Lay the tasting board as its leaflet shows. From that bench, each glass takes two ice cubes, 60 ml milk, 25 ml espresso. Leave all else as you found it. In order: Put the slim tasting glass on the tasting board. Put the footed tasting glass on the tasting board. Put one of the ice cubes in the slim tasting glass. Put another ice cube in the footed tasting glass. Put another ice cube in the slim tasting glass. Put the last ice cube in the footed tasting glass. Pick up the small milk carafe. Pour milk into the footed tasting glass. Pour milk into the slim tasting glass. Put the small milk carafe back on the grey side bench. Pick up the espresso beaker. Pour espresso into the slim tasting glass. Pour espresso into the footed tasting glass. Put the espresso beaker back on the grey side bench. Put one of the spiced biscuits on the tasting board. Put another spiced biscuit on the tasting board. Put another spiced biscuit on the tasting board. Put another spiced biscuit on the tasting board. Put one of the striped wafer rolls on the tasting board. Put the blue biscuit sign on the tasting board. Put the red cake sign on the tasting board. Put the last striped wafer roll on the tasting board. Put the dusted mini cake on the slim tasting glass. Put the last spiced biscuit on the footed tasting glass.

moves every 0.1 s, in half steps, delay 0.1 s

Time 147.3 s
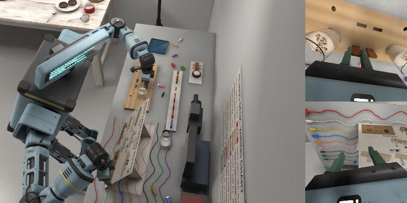C554 R461819380514599501489500599072e394794337 L500861548500600499515500599026e453800609

L500508500
hold
L500502500
hold
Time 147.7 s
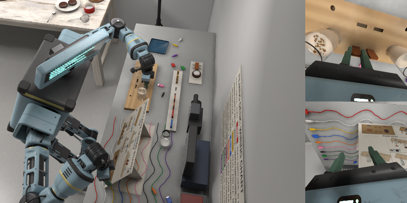C554 R461819380514599501489500599072e394794337 L500862548500600499515500599026e453801609

hold
L500500500500500500512
hold
hold
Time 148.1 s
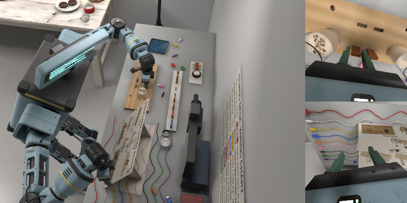C554 R461819380514599501489500599072e394794337 L500863548500600499515500599038e453801609

hold
hold
hold
L500480500
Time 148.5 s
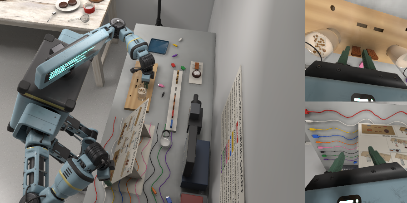C554 R461819380514599501489500599072e394794337 L500863548500600499515500599038e453801609

L502458498
L513446493
L528444485
L556450468
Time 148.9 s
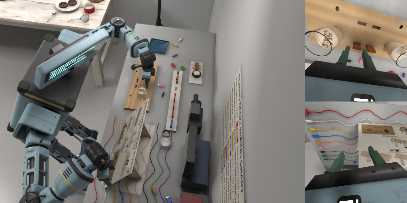C554 R460819380514599501489500599072e394794337 L502854547501600499515500599038e454799609

L579458452e567490439
L590470445e570490427
L594478446e567492419
L596488446500498500500e564498410
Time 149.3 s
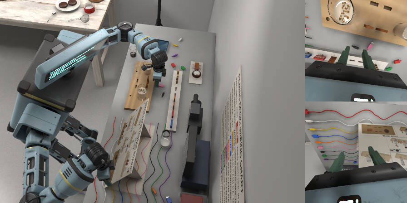C554 R461819380514599501489500599072e394794337 L519845537500600499515501599038e466797597

L596498444e558496406
L588514447
L575524454
L549532471
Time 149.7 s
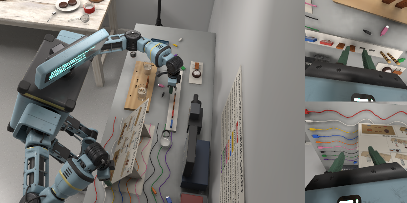C554 R461819380514599501489500599072e394794337 L538846525499600499514501599038e478796576

L523534488
L508524499
hold
hold
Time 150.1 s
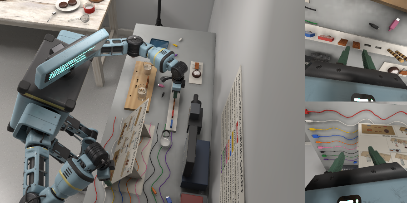C554 R461819380514599501489500599072e394794337 L543851522499600499514501599038e481798568

hold
L500524502
L498546502502500498500
L498554500
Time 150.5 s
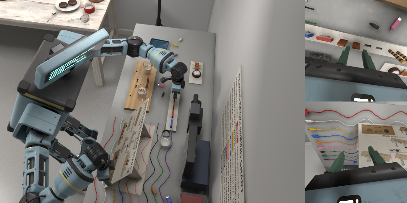C554 R460819380514599501489500599072e394794337 L543855522500600499514501599038e481799568

L500544498500500500500
L500528500
hold
hold
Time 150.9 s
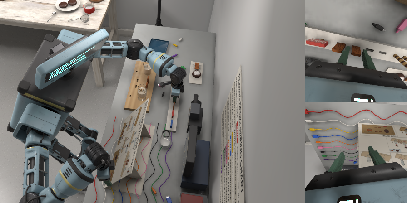C554 R461819380514599501489500599072e394794337 L543862522500600500514500599038e480804567

L500500500500500500487
hold
hold
L500500500500500500497
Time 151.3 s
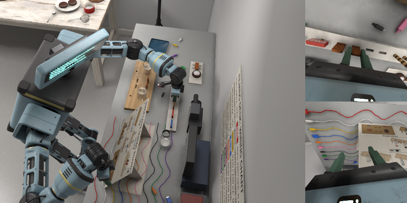C554 R461819380514599501489500599072e394794337 L543862522500600500514500599026e480804567

hold
hold
L500500500500500500496
L500500500500500500509
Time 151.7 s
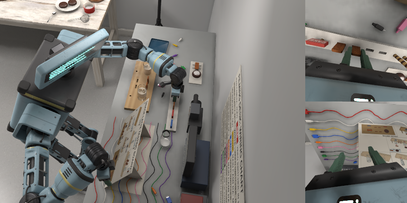C554 R461819380514599501489500599072e394794337 L543862522500600500514500599026e480804567

hold
hold
hold
hold
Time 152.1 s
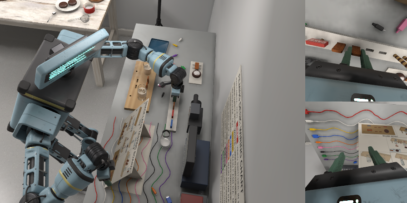C554 R461819380514599501489500599072e394794337 L543862522500600500514500599026e480804567

L500480500
L498456502e501474510
L483438512
L465432524
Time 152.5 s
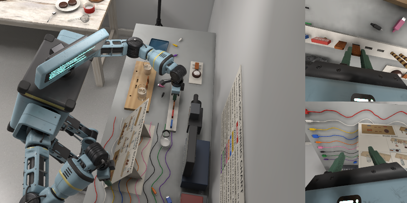C554 R461819380514599501489500599072e394794337 L542856522500600500514500599026e481801568

L441440540
L422454554
L409468563
L407478565e442488590
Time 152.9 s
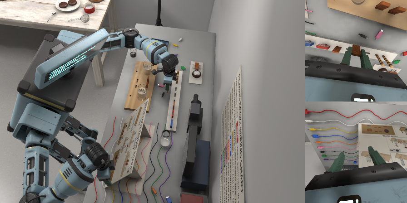C554 R461819380514599501489500599072e394794337 L529844532501600500514500599026e475797583

L405488564e434486588
L405496564
L405506564
L405512564500502502500
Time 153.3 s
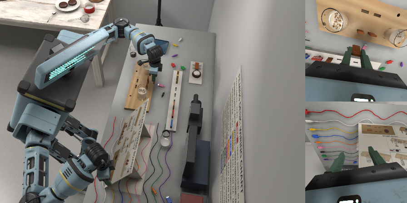C554 R461819380514599501489500599072e394794337 L508842546501600500514500599026e461795603

L407524565
L413534561
L431548547
L450556531
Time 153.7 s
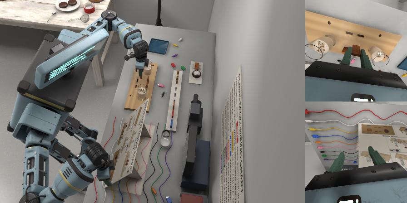C554 R460819380514599501489500599072e394794337 L489848560501600500515500599026e441793618

L474552517
L493540507
L500520500
hold
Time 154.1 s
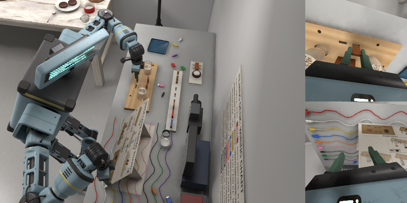C554 R461819380514599501489500599072e394794337 L485858563500600500515500599026e434794621

L500500500
hold
hold
L502502500
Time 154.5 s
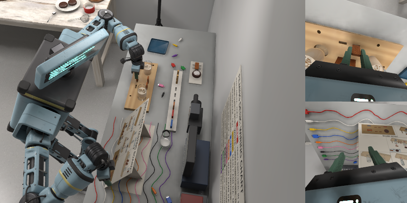C554 R460819380514599501489500599072e394794337 L484858563500600500515500599026e435794621

L502504502
L500504502
L500506500
L500506498
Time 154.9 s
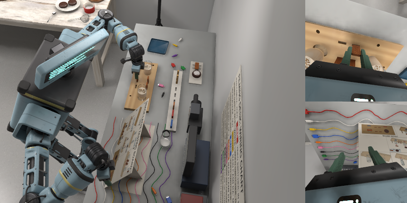C554 R461819380514599501489500599072e394794337 L485859563500600500515500599026e434794621

L502506500
L500508500
L500510500
L500512500
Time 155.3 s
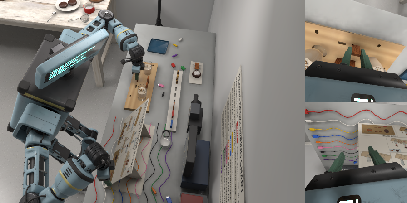C554 R461819380514599501489500599072e394794337 L485861563500600500515500599026e435794621

L500510500
L500506500
hold
hold
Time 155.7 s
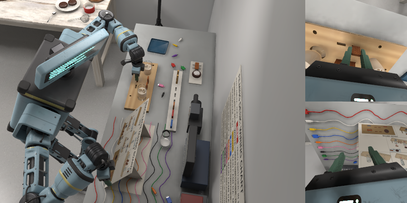C554 R461819380514599501489500599072e394794337 L485863563500600500515500599026e435795621

hold
L500500500500500500512
hold
hold
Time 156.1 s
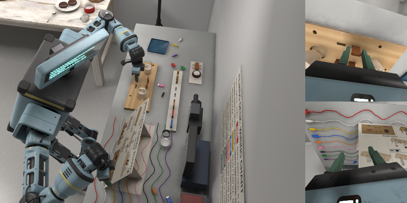C554 R461819380514599501489500599072e394794337 L485863563500600500515500599038e435795621

hold
hold
hold
L500478500
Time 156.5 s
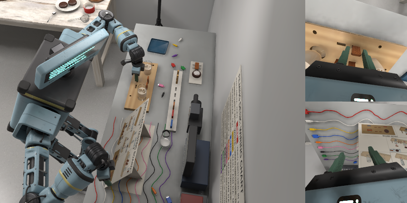C554 R461819380514599501489500599072e394794337 L485863563500600500515500599038e435795621

L502458498
L511450489
L525452476e532496485
L549458455e561498470
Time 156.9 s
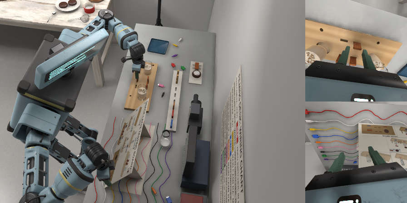C554 R460819380514599501489500599072e394794337 L486854562500600500515500599038e436794620

L569464437e588508449
L580472426
L583478422
L583484422
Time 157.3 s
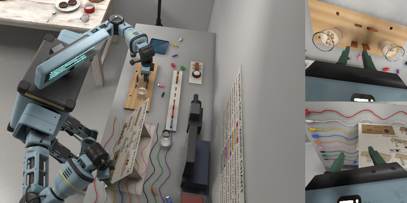C554 R461819380514599501489500599072e394794337 L501847548500600500515500599038e452795611

L585488422
L585494422500498498500e571500415
L585496420e566496408
L585500422e558496404
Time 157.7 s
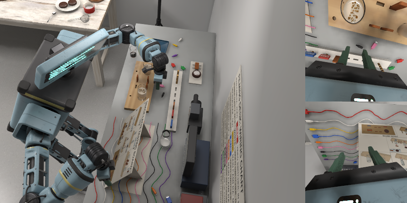C554 R461819380514599501489500599072e394794337 L519844530500600500514500599038e469797592

L585506422
L580516428
L569524437
L545528458
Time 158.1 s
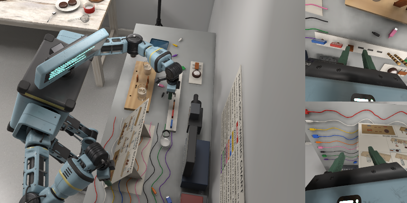C554 R461819380514599501489500599072e394794337 L537846514499600500514500599038e481796570

L524530482
L510520497
L502508500
hold
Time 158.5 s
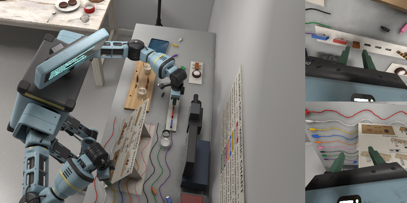C554 R461819380514599501489500599072e394794337 L541851509500600500514500599038e483798560

hold
L500524502
L500546502
L498554500
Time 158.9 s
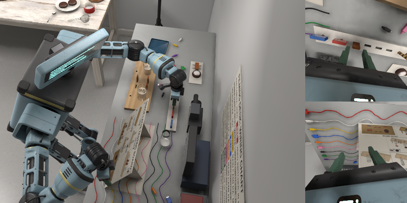C554 R460819380514599501489500599072e394794337 L541854510500600500514500599038e483799560

L500546500
L500528500
hold
hold
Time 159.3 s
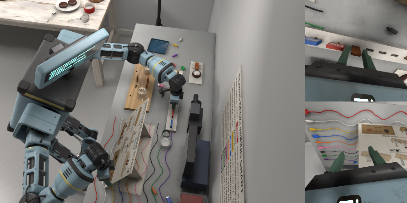C554 R461819380514599501489500599072e394794337 L541862510500600500514500599038e482804559

L500500500500500500487
hold
hold
L498500500500500500497
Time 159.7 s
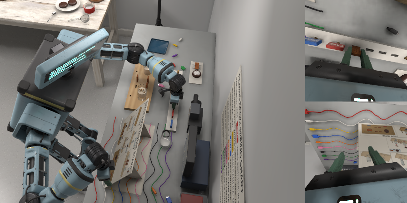C554 R461819380514599501489500599072e394794337 L541862510500600500514500599027e482804559

hold
L500500500
L502500500500500500496
L500500500500500500509
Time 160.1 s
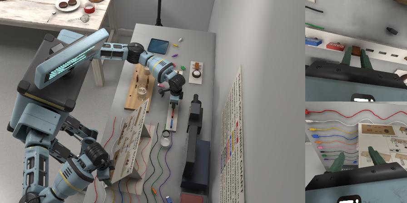C554 R460819380514599501489500599072e394794337 L541862510500600500514500599026e482804559

L500500500
hold
hold
hold
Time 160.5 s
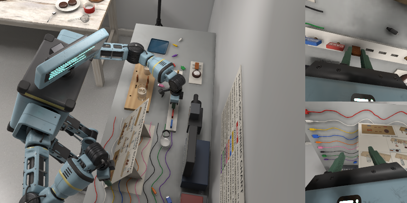C554 R461819380514599501489500599072e394794337 L541862510500600500514500599026e482804559

L500480500e501484506
L500460504
L494446519
L482444538
